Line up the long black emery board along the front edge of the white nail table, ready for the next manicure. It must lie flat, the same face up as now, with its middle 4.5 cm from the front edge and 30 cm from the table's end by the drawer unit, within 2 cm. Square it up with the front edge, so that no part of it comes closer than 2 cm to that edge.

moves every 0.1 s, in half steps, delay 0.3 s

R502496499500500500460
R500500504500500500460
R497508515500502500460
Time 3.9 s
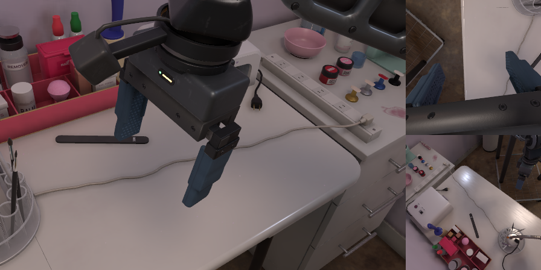C542 R496577324483599499428489568094e591547323

R489520535497506506500
R481532558491512514500
R476540569488520520461
R472542576486524521500e498558496
R471544578485526524500e497558495
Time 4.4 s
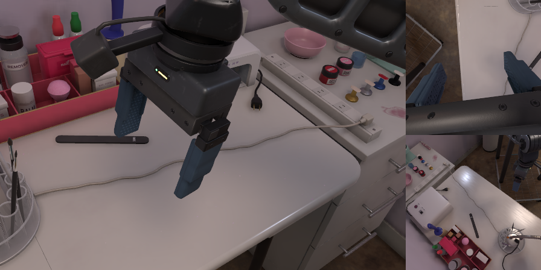C542 R494580329481598497430488571085e590549324

R470546577484526524500e488562495
R470546577484526524500e486562494
R469544578486528525500e481558494
R469544578486528525500e477556494
R469546578484526526500e472554494
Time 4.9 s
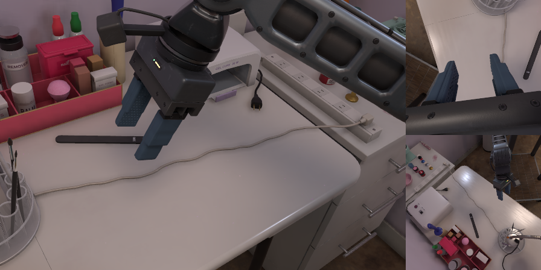C542 R486593350460591489450488586050e589565323

R469548578484526524500e466550495
R469546578485528524500e464544496
R468548576487526523500
R467554579487524523500
R466560577490516516500
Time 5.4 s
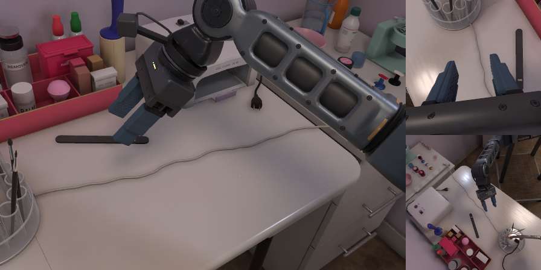C542 R477606371438578489475494597050e581579322

R466564572
R468562560
R472554546
R481542528
R486528512
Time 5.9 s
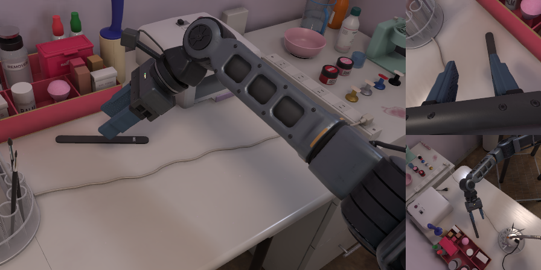C542 R468622392427568491489501599050e564586323

R493514504
hold
hold
R501494497
hold
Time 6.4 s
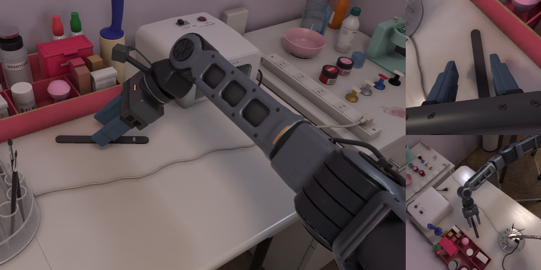C542 R464632397427568492489500599050e550585324

R500496500500502500480
R499500503
R498506505
R497516506
R497520506
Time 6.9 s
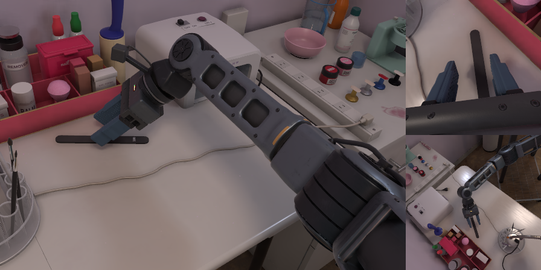C542 R464632398427568493490500600050e550585323

R499518503501502502500
R500510500
hold
hold
R502496499500500500483
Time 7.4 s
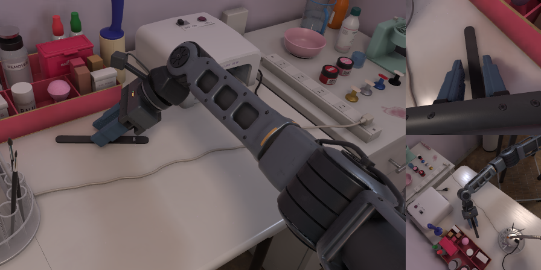C542 R463637399427568493491500600030e545585323

hold
hold
hold
hold
hold
hold
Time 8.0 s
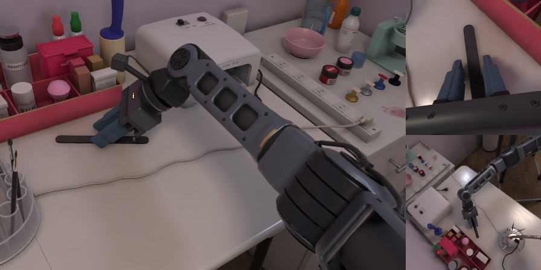C542 R463638399427568493491500600029e545586323

hold
R501494497500500500494
hold
Re505488504
Re508480507
Re508480507
Re506482508
Re505480509
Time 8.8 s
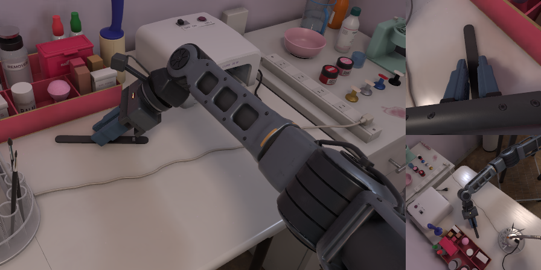C542 R463637399427568493491500600018e545585323

R502494499e504478507
Re503478505
R502494499e501478506
R504490498500500500490e507478505
R507476496
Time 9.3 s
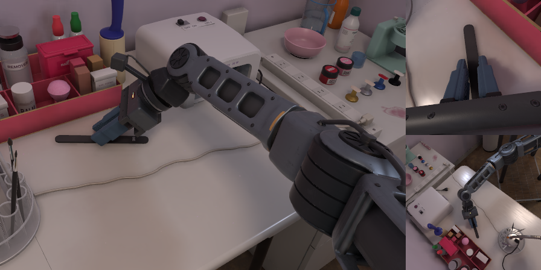C542 R463638399427568493491500600018e547579325

R520462487
R545450474502498499500
R569450459501492502500
R587460445501482502500
R594472437498476501500e601490481
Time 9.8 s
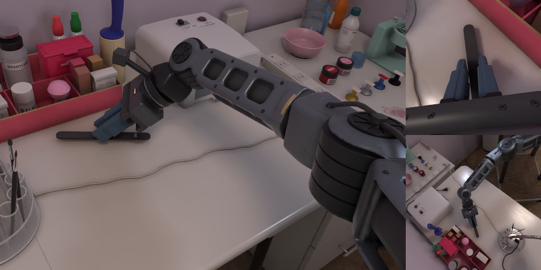C542 R464634398427568493491500600018e553574327

R600480436498474501500e593490478
R602486435498472501500
R603492434500472500500
R602498435500472500500
R603502434498472501500e570502465
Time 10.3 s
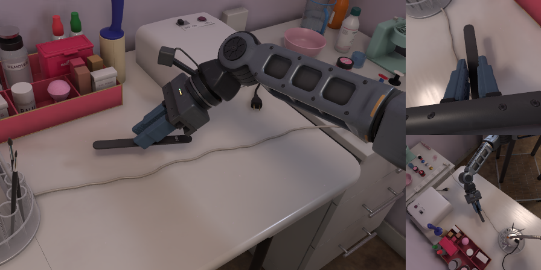C542 R487625385429568483477500597018e582570324

R602506435497472499500e562500467
R600510436499474498500e559500467
R590516444500476500500
R577518453500482500500
R557520466498488501500
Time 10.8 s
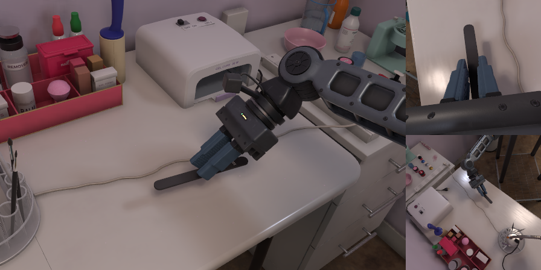C542 R514626368435568466454500589018e602571315

R532518479
R517514489500496500500
hold
hold
hold
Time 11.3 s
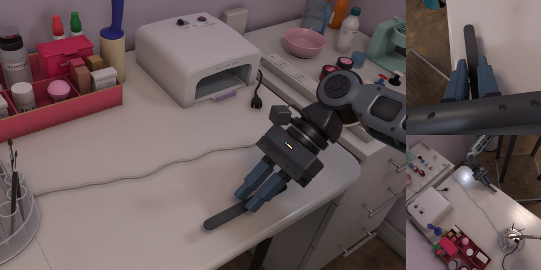C542 R531632358440568458443500582018e613574308

hold
hold
R501494497
hold
R502494499
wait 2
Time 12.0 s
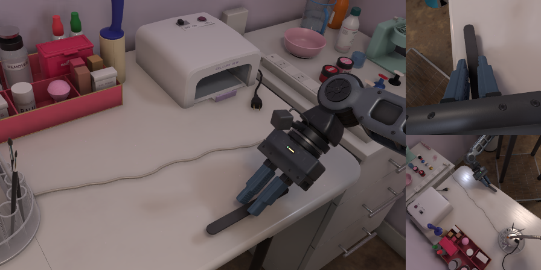C542 R531632357440568457442500581018e613575308

R504504500500502500500
R506512503
R507518505
R506518503
R505514502502502499500
R503508501502502499514e499496503
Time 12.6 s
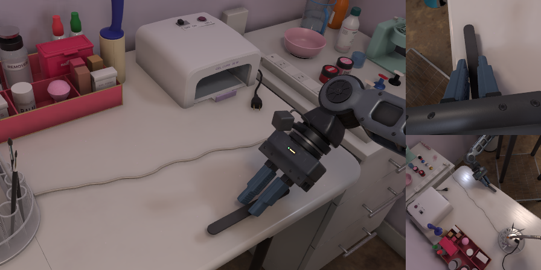C542 R532634358440568458442500582018e613575307

R502502499500500500500e497496504
hold
hold
hold
hold
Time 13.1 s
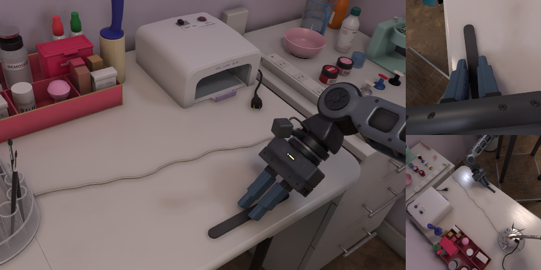C542 R533638359440568458443500582018e612576308

hold
hold
R502482499500500500540
R503466501500500500540
R513440507500500500540e512452505
R522420511500500500540e514416513
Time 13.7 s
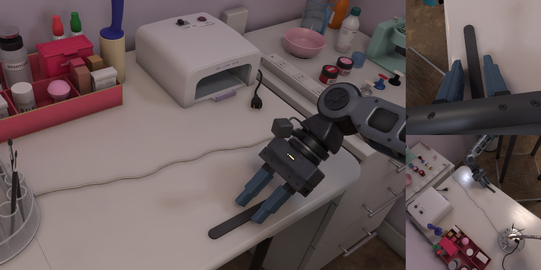C542 R533638359440568458443500582032e612577308

R534408521500500500540e511404512
R538414525500500500540e505418509
R534436521500500500540e501450506
R523458513500500500534e501476502
R512478505e502494499
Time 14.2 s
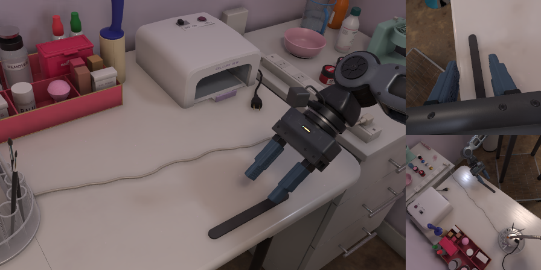C542 R537622362440568458443500582051e614561310

R504490500e500494500
hold
hold
hold
hold
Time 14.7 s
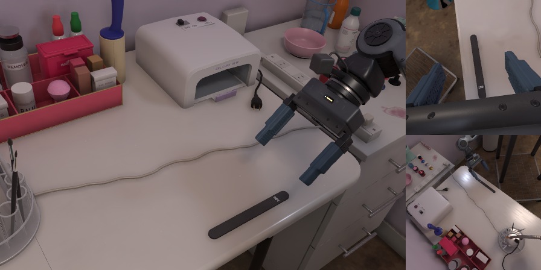C542 R542613365440568458443501582094e615554310

hold
hold
hold
hold
hold
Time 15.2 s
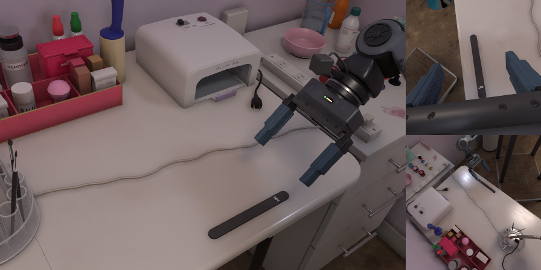C542 R542613365440568458443500582094e615554310

hold
hold
hold
hold
hold
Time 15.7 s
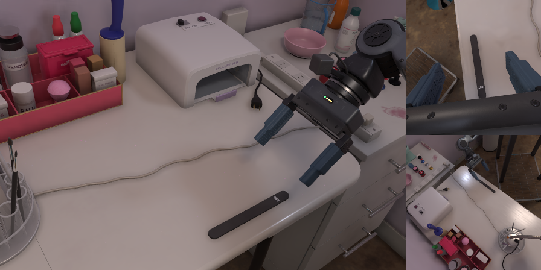C542 R542613365440568458443500582094e615554310

done
